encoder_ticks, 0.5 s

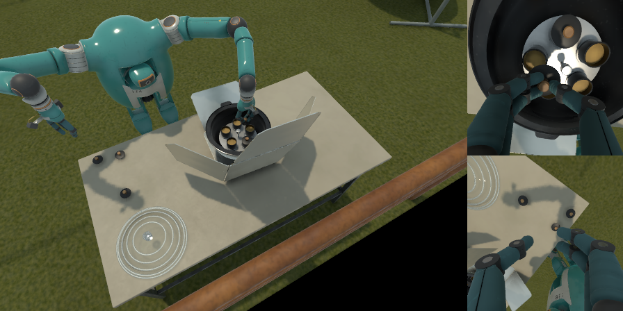R joints 113 92 -77 105 -66 102 6, 408 -340 401, 1 1 -100, -83 -56 -1, 33, tips 0 -26 146, 12 25 147, -12 24 147. L joints 98 75 -93 82 -76 77 -61, 527 376 199, -1 0 -100, 7 -100 0, 6, tips 0 13 145, 12 -10 146, -12 -10 146. Torso joints 467. Base. Camera 1222 -54 1185, -46 24 -85, 47 88 0
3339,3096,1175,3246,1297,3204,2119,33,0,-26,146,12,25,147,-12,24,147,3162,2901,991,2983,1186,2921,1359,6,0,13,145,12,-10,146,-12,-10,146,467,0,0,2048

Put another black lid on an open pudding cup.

3338,3095,1174,3246,1296,3204,2119,33,0,-26,146,12,25,147,-12,25,147,3131,2883,974,2917,1189,2889,1325,0,0,2,140,12,-2,143,-12,-1,142,468,0,0,2048
